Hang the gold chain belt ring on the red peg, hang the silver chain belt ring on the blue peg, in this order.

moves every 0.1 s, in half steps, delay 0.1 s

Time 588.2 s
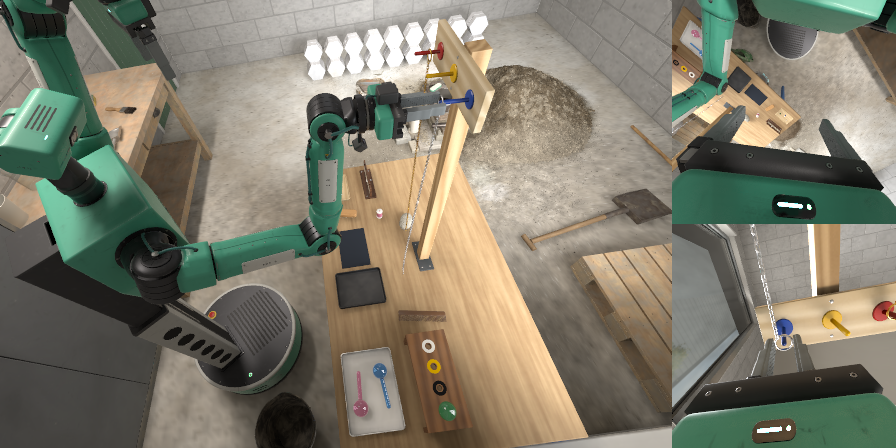C556 R544593378599504514486500599027e469680363 L397578409500600500432500574110e318557445

R528506505
R512510502
R502508500
hold
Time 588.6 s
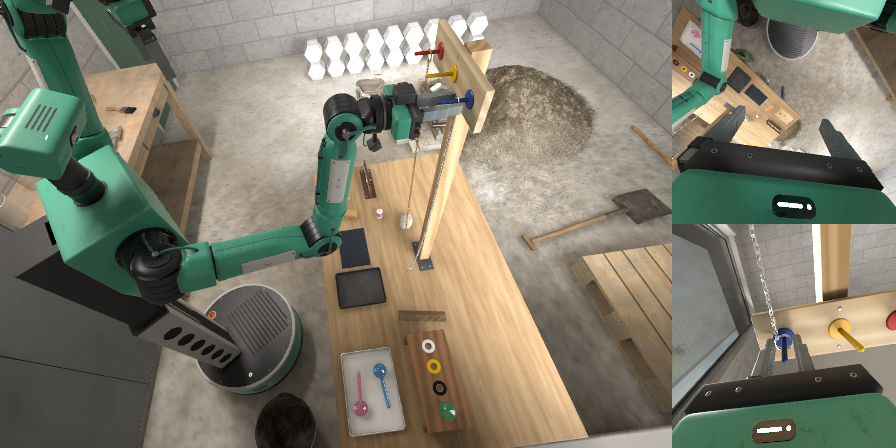C556 R549595379599504514486500599027e469681362 L397578409500600500432500574110e318557445

hold
hold
hold
R496500501498500500521
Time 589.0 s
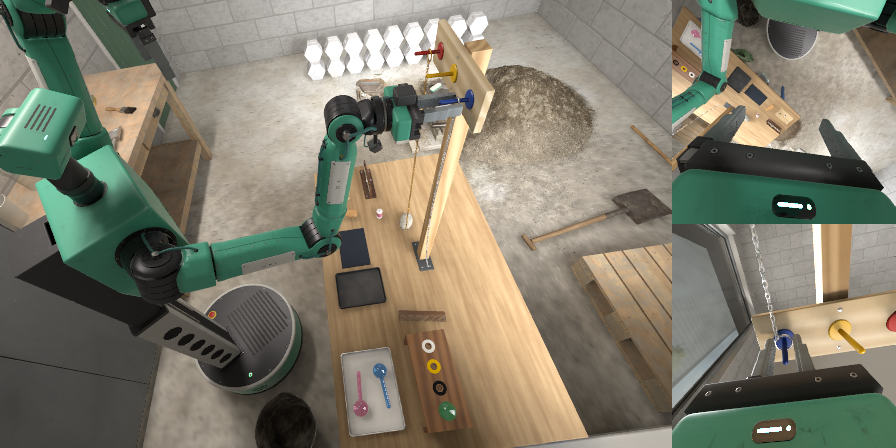C556 R549595379599503514486500599027e469681362 L397578409500600500432500574110e318557445

hold
hold
hold
R492496499
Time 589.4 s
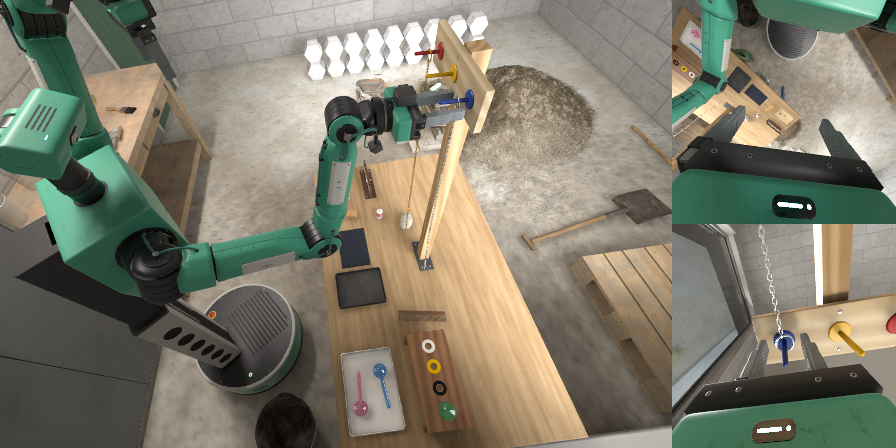C556 R549595379599503514486500599048e469681362 L397578409500600500432500574110e318557445

R478494498
R460494497
R436492494
R418490491
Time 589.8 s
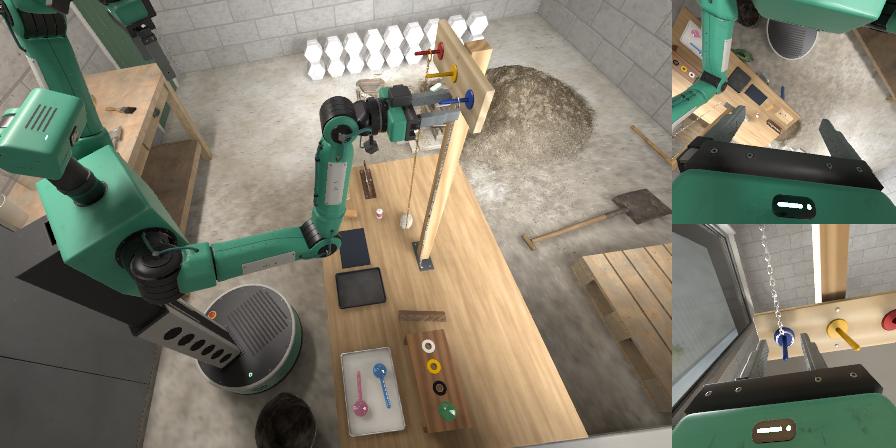C556 R544595378599503514486500599048e469683363 L397578409500600500432500574110e318557445

R410488489
R415488488
R434492492
R456494494
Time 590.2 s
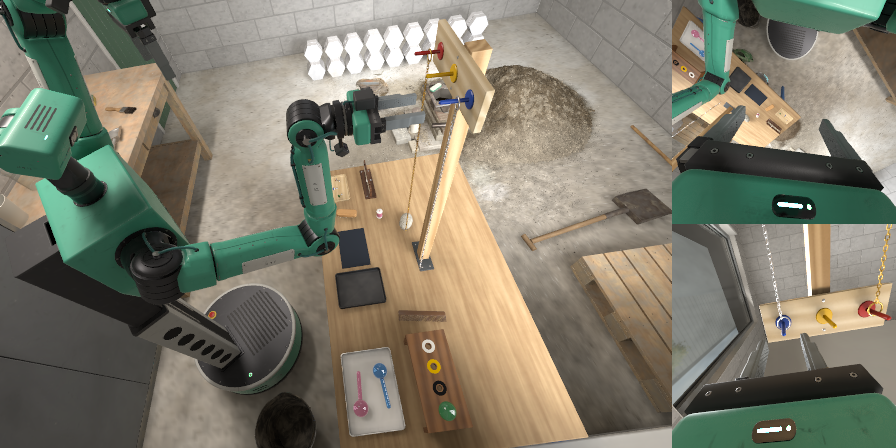C556 R529593376599503514486500599048e467683365 L397578409500600500432500574110e318557445

R478496498
hold
hold
hold
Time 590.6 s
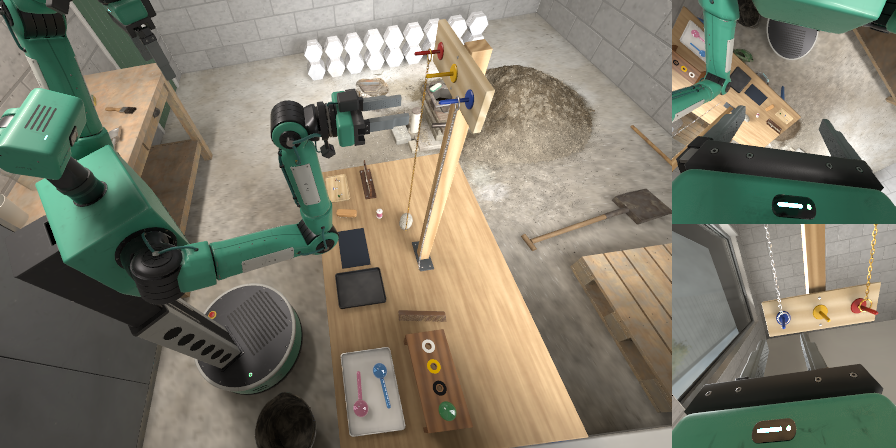C556 R524593376599503514486500599048e467683366 L397578409500600500432500574110e319557445

hold
hold
R496496499
hold
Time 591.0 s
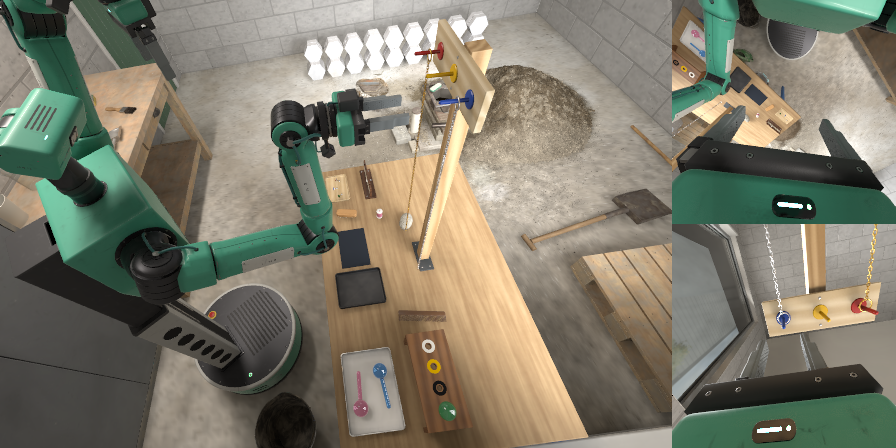C556 R524593376599503514486500599048e467683366 L397578409500600500432500574110e318557445

R496496499
hold
hold
hold
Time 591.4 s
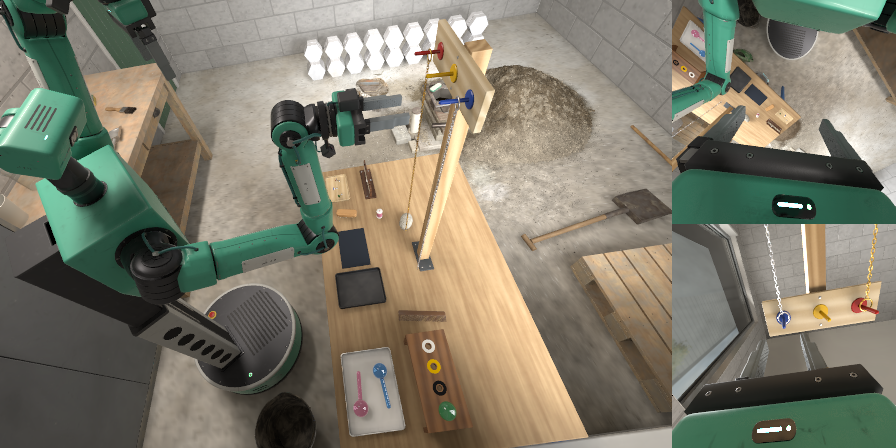C556 R524593376599503514486500599048e467683366 L397578409500600500432500574110e318557445

hold
hold
hold
hold
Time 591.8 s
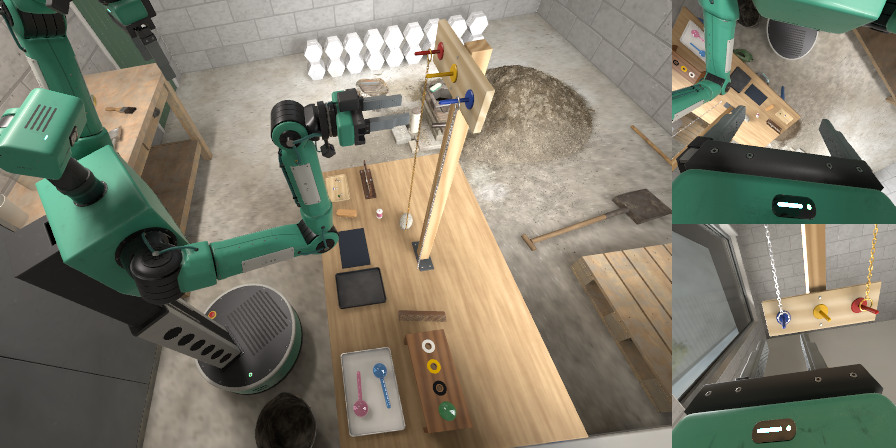C556 R524593376599503514486500599048e467683366 L397578409500600500432500574110e318557445

hold
hold
hold
hold
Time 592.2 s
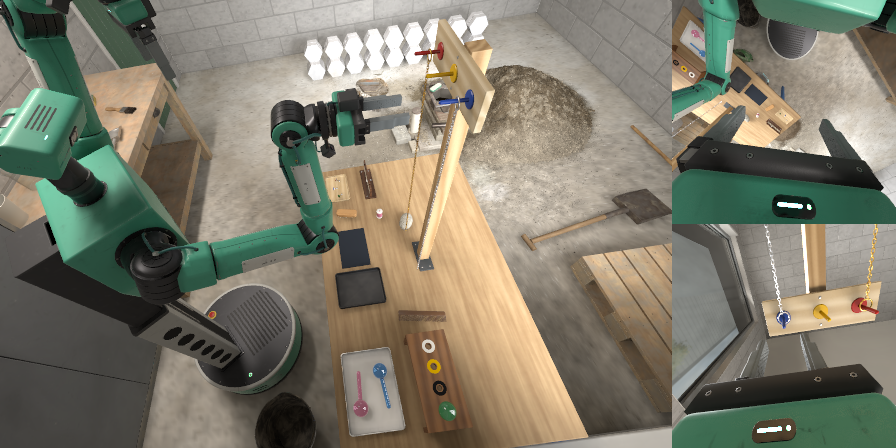C556 R524593376599503514486500599048e467683366 L397578409500600500432500574110e318557445

done
